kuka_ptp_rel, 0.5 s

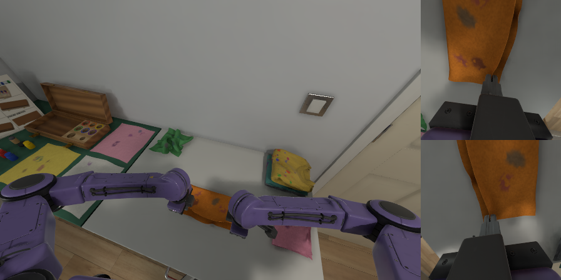R joints 64 39 89 133 -85 -113 53, 313 -74 829, 8 -2 -100, 97 -23 9, 2. L joints 69 52 88 130 -86 -99 7, 363 133 829, 8 -2 -100, -97 22 -8, 2. Torso joints 737. Base. Head 6 46. Camera 131 8 1454, 69 7 -72, 10 -100 0

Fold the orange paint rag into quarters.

R: PTP_REL {A1 0.39, A2 -0.70, A3 -1.26, A4 1.51, A5 -0.08, A6 -0.47, A7 2.65}
R: GRIP(23.8)
L: PTP_REL {A1 0.14, A2 1.39, A3 -0.79, A4 2.55, A5 -0.54, A6 -0.07, A7 1.27}
L: GRIP(23.9)
